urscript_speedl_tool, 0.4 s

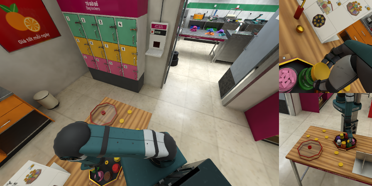R -346 855 56, 0 100 0, -100 0 -7, 41, tips 14 18 124, 21 75 125, 4 74 125. Base. Head -25 48. Camera 949, 0 74 67, 100 0 0

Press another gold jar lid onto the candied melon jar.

speedl(in_tool([0.008, 0.001, 0.033, -0.02, 0.01, 0.00]), a=5)
rq_move(184)
set_thumb([0.000, 0.000, 0.000])
set_index([0.000, 0.000, 0.000])
set_middle([0.000, 0.000, 0.000])
set_base([0.000, 0.000, 0.000])
set_head([0.00, 0.00])
